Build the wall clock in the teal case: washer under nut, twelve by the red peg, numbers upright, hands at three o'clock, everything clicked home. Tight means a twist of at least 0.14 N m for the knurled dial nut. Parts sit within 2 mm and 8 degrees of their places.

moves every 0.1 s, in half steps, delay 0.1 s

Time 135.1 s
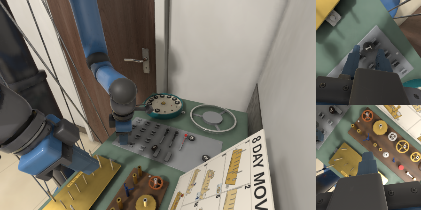C534 R463575302541589520543500410000e381554335 L464611358484597516484482597034e434556418

L496518504496522504500
L496522504496514502500
L496516502498506502500
L498510502
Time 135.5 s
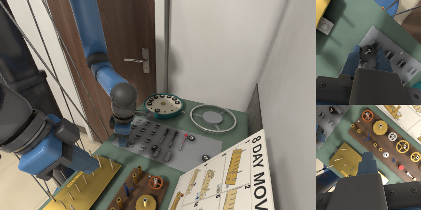C534 R463575302541589520543500410000e381554335 L464616359483597515499484599034e433556419

hold
hold
L500500500500500500466
hold
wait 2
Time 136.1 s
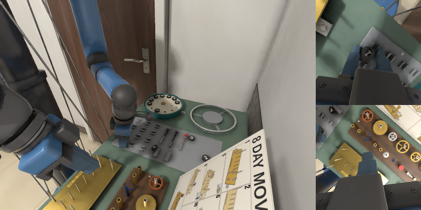C534 R463575302541589520543500410000e381554335 L463617359483597515499484599034e433556419

hold
hold
hold
hold
L502480498
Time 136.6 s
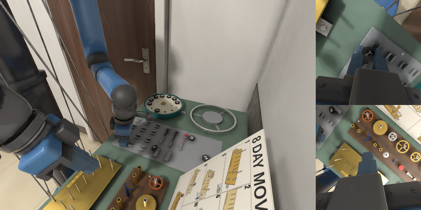C534 R463575302541589520543500410000e381554335 L463617359483597515499484599023e433556419

L508460497
L523448512498498498500
L538446533498494494500
L554462552497490492500
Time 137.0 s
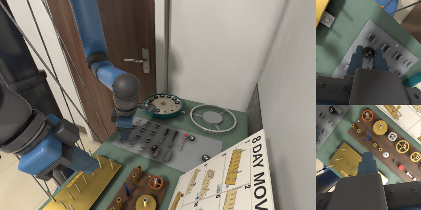C534 R463575302541589520543500410000e381554335 L467607360484598514498486599023e434556419

L567482565497488492500
L571496573497488492500
L573500573495488490500
L575500571495488490500
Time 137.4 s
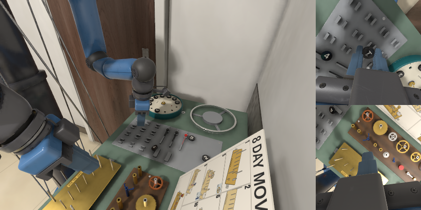C534 R463575302541589520543500410000e381554335 L482604375488599509488489599023e431557423

L573502571495488490500
L575502573495488490500
L575502573497488490500
L575500571497488492500
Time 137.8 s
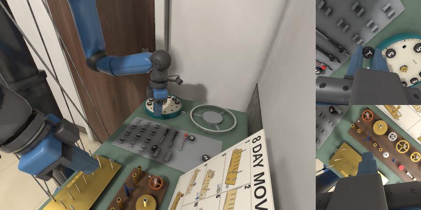C534 R463575302541589520543500410000e381554335 L498604391494600504478495597023e431557424

L571502569495488492500
L560504556495488492500
L543506541498492494500
L524504522
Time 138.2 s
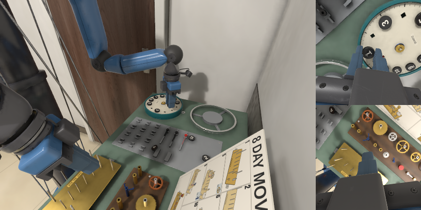C534 R464575302541589520543500410000e381554335 L513604405498600500469499595023e436557423

hold
hold
hold
L500514498500498502500
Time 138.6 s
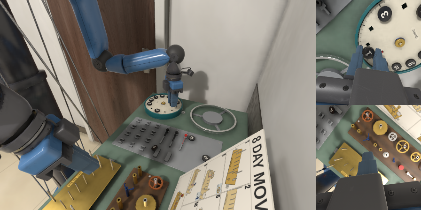C534 R463575302541589520543500410000e381554335 L514605407499600500469499595023e437556423

L500528498
L500528500
L500522500
L500516500
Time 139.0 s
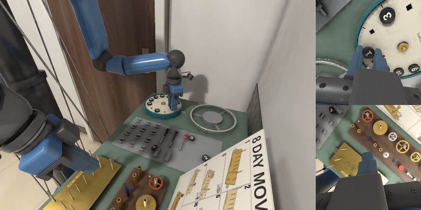C534 R463575302541589520543500410000e381554335 L514610406498600500468499595023e437556423

L500508500500500500510
L498504500500500500506
hold
L500500500
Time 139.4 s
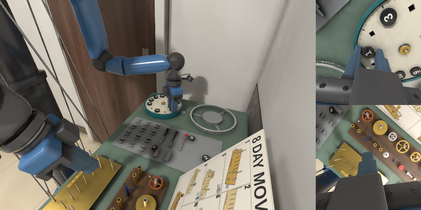C534 R463575302541589520543500410000e381554335 L514612406498600500468499595033e437556423

hold
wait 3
L500494500
L500490500500498496484
L498492500
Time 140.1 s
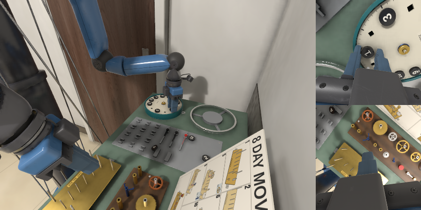C534 R463575302541589520543500410000e381554335 L514611406498600500468499595029e437556423

L498496500
hold
hold
hold
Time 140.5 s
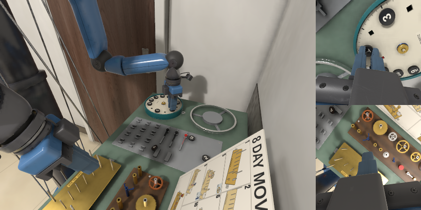C534 R463575302541589520543500410000e381554335 L514610406500600500467500594013e436557423

L500502500
L500508500
L500516500
L500520500
L498528500
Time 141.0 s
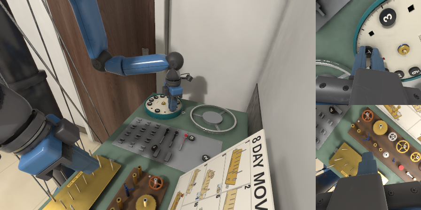C534 R463575302541589520543500410000e381554335 L514612406500600500467500594013e436556423

L498530500
hold
hold
L500496500
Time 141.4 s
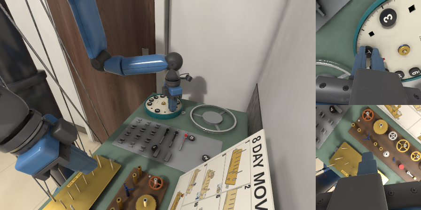C534 R463575302541589520543500410000e381554335 L514612406501600500467500594013e436556423

L502466496500496502521
L514456469500470500500
L522468438500440500500
L530484418500422500500
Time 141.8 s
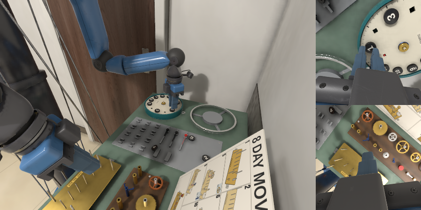C534 R464575302541589519543500410000e381554335 L516607403500600500458500591013e438557422

L535494405500414500500
L539500401500412500500
L539500401498412500500
L539500401498412500500
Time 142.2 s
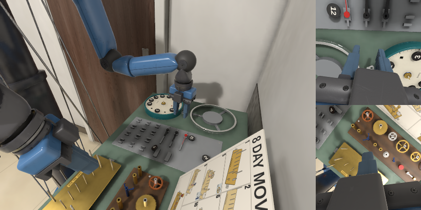C534 R463575302541589520543500410000e381554335 L523605383500600501412499548034e451554415

L537498401500412500500
L537498403500412498500
L537498403500410498500
L537502403498412500500
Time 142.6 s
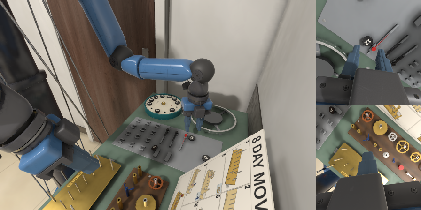C534 R463575302541589519543500410000e381554335 L531605361500600501402500482034e464547403

L535508407498416500500
L527522430500432500500
L517530455500454498500
L509520479498478498500
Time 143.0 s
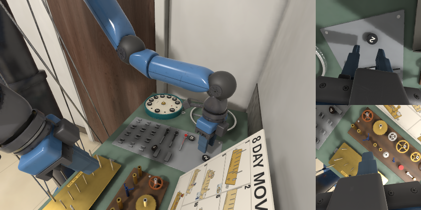C534 R463575302541589520543500410000e381554335 L539607341499600501430500429034e476536389

L502506496
hold
L498500502500500500500
hold
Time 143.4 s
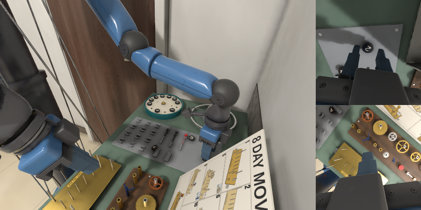C534 R463575302541589520543500410000e381554335 L540610339500600500437500422034e478533387

L500504500500498500500
L498522502500496500500
L496538504500494500500
L496530502500494500500
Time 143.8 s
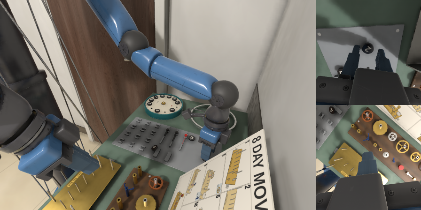C534 R463575302541589520543500410000e381554335 L539612339500600500438500421034e479533386

L500514500
hold
hold
L500500500500500500466
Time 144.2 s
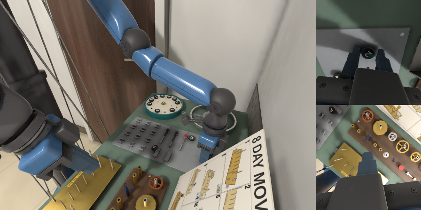C534 R463575302541589520543500410000e381554335 L539617339500600500441500420034e480531385

hold
hold
hold
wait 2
L498480500
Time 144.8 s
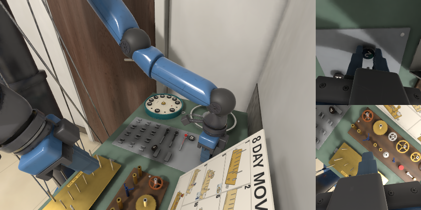C534 R463575302541589520543500410000e381554335 L539617339500600500441500420024e480531385

L496458504500506500500
L488448523500528500500
L477446544500554500500
L465464565500572500500
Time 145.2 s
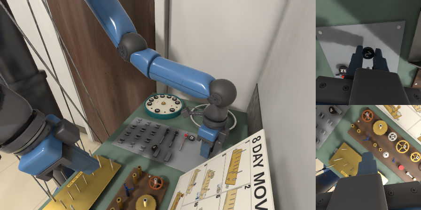C534 R464575302541589520543500410000e381554335 L538609341500600500433500426023e476536389

L459484577500582500500
L456496583502588500500
L456500583502588500500
L456502581502588500500
